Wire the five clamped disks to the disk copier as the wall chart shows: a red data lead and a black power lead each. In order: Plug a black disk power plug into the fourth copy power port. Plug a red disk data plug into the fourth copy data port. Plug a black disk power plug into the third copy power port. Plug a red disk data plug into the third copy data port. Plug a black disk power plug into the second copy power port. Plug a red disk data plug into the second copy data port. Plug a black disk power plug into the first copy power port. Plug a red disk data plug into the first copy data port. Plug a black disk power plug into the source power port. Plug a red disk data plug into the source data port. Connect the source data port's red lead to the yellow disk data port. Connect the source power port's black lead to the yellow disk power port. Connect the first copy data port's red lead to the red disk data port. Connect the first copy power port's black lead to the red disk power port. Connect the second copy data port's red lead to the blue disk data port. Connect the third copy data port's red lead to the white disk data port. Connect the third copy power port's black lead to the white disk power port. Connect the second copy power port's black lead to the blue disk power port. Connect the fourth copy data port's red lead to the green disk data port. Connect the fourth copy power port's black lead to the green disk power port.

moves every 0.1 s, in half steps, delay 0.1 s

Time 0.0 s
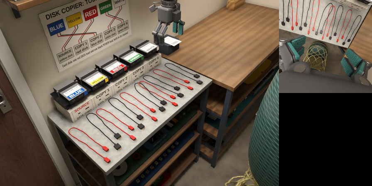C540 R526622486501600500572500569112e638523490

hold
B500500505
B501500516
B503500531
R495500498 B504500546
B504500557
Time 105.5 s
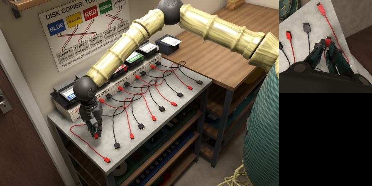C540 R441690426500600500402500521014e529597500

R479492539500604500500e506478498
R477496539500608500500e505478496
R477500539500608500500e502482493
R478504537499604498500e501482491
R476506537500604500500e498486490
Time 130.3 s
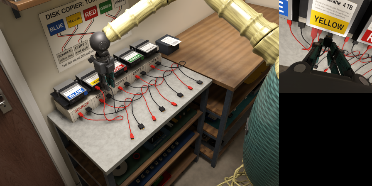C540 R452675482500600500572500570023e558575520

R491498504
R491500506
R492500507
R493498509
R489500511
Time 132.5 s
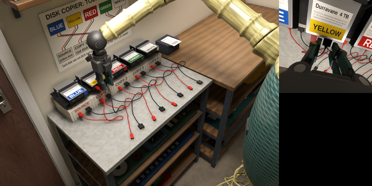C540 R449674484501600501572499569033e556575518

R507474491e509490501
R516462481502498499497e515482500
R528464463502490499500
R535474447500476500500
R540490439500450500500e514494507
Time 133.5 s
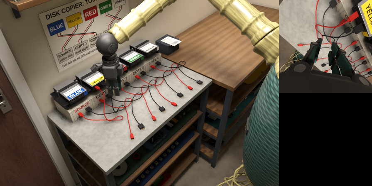C540 R464670460500600502498498600030e560575521

R531536438500398500500e486534508
R529538439498396501500e482534503
R528542440499398498500e477536501
R526544442500400500500e473538498
R524546445500406500500e474536495
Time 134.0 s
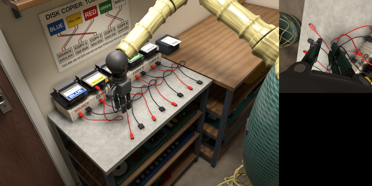C540 R473681444500600501415499553030e554584522

R521546451500416500500e474536493
R518544458500430500500e476532493
R513542469500444500500e478528494
R511536478500464500500
R506526487500482500500
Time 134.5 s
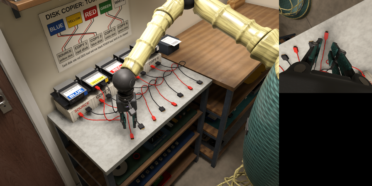C540 R478693432500600501401500487030e547592519

R503518492
R500510496
R500506500
R500502500
hold
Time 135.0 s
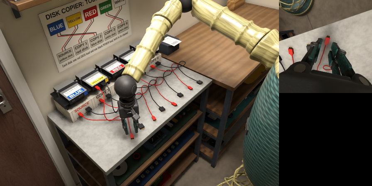C540 R478697431500600501402500483030e546593518

hold
R500500500
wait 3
R497512503500498500496
R497524508500496500500e498520505
R498528505
R499526503
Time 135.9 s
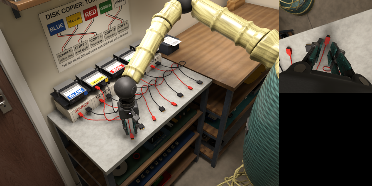C540 R477701432500600500402500481026e545596519

R499520498
R501514497
hold
R500502500
R500500500500500500474
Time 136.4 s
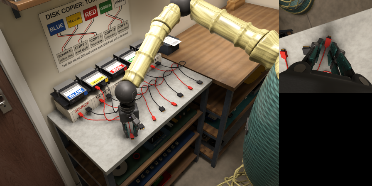C540 R477705432500600500402500481026e545598519

hold
hold
hold
hold
hold
R500494500
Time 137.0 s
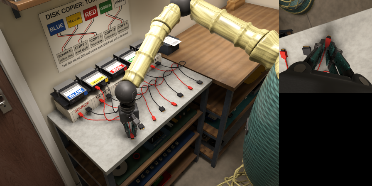C540 R477705432500600500402500481014e545598519

R500486500
R501468502e511488506
R500448504500504500500e519478510
R501430514500530500500e529462512
R501420525499558498500e535452512
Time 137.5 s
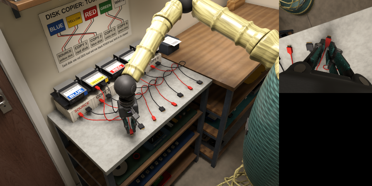C540 R478694434499600500400499491014e549592520

R500422537499576498500e540450514
R500426548499586498500e547450516
R500436560499594498500e550454517
R499444569499598498500e553460520
R498454576500600500500e552462518
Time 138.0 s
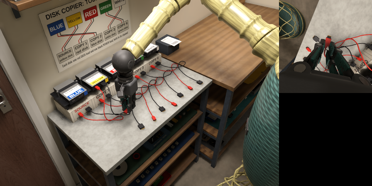C540 R478675448500600499427500569014e562579525

R498464581500602500500e550470517
R495474584499604498500e545476515
R493484587499604498500e539480512
R490492588501600497500e532484511
R487498587502594499500e527488509
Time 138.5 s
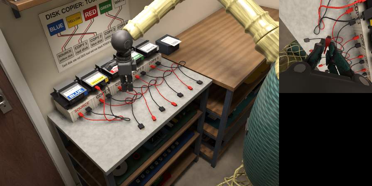C540 R476668472500600499517501598014e575573530

R484506584502588499500e520492507
R482512580500578500500e511498506
R480516568500554500500e504504505
R479518556502530499500e497510503
R481518540503514501500
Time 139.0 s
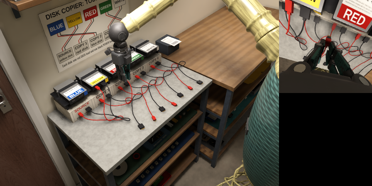C540 R471672493500600499571500571014e577574532

R484514526
R491510514
R493506509
R495504504
hold
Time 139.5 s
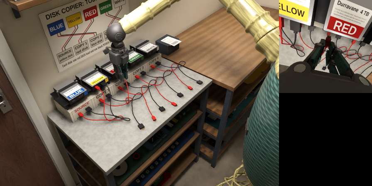C540 R468674497500600500572500569014e576575532

R499500498
hold
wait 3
R498498501497500499500
R495498504497502497500
R493500505
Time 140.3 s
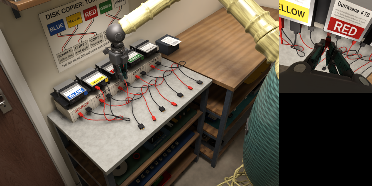C540 R467674497500600499572500569014e575576532

R491500506
R492500507
R492500507
R491500510
R488500513
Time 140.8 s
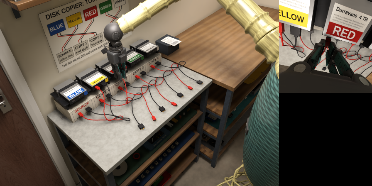C540 R466674499502600498572500569014e573577531

R486500514
hold
R497500503
R502500499
hold
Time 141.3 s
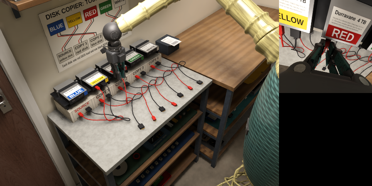C540 R465674500501600498572500569014e574576531

hold
R501500497499500498510
Re499506503
hold
R500500500
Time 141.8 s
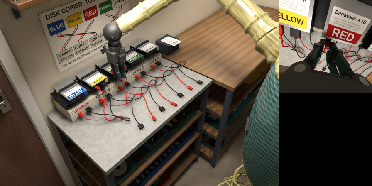C540 R465675500501600498572500569024e574577532

hold
hold
R501494497
R501488497
R506476493
R511466485500500500515
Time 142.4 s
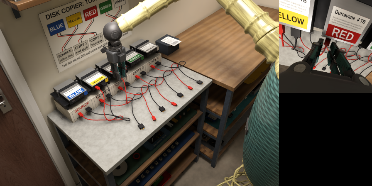C540 R466673499502600498572500569024e574576531

R520464468501494502500e517482500
R529470454500484500500e518486502
R534484444502458499500e512494504
R532498440502430499500e507504506
R529512439500414500500e498514507
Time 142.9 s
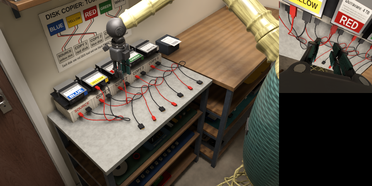C540 R473666488501600500554500584039e578573532

R527518438500408500500e494518507
R525522438500404500500e490522506
R523526439500398500500e487526505
R521528440500396500500e484526504
R520532442500396500500e482528503
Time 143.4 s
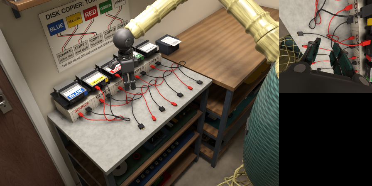C540 R480672472501600501465500594039e575579533

R518534443498394501500e479528502
R518536443498396501500e477530501
R517538446501400502500e476530499
R515542447501402502500e473532498
R515544451500408500500e473532498
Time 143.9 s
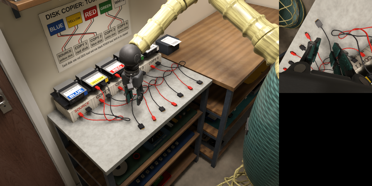C540 R485682456500600501402500521039e568587533

R512544454498414501500e472530494
R509542462498428501500e474528493
R508538471500444500500e478524494
R506530483500466500500e485518495
R504524490500484500500e491514499
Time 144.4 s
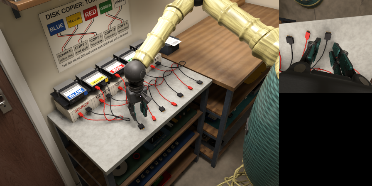C540 R488694446500600500411500455039e561594531

R502516495
R500510496
hold
R500502500
hold
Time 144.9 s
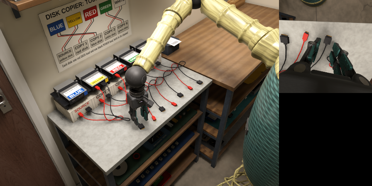C540 R488697445500600500413500451039e560595530

hold
hold
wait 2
R496512500500500500496
R492524501
R494530500
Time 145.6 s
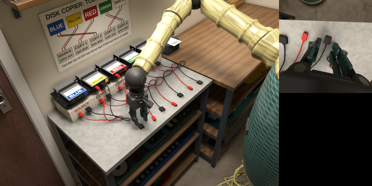C540 R487700445500600500413500451035e559596530

R498526501
R500518500
R500512500e500514504
R500508500e499512503
R500506500
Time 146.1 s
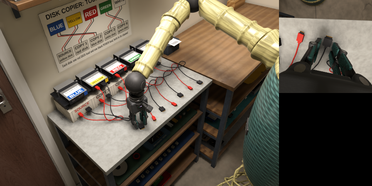C540 R487705446500600500413500451035e558599530

hold
hold
R500498500500500500465
hold
hold
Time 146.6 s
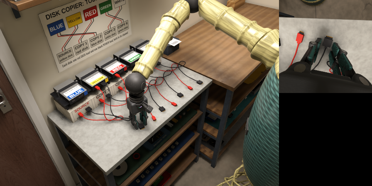C540 R487705446500600500413500451024e557599530

hold
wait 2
R499496498
R499488498
R500472500
R501456504500504500500
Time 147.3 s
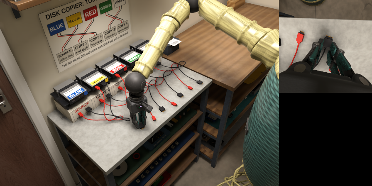C540 R487703446500600500413500451023e558597530

R502440510500526500500e524472507
R500430515499552498500e529466508
R500428522499572498500e531462507
R499430530499584498500e535458508
R499436541499592498500e540458508
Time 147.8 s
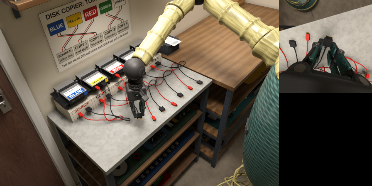C540 R487686450500600500400500494023e567588532

R498444548499596498500e540464508
R496450555500602500500e542466509
R497458562500604500500e542468509
R494466567499604498500e540472508
R491474570499604498500e535478506
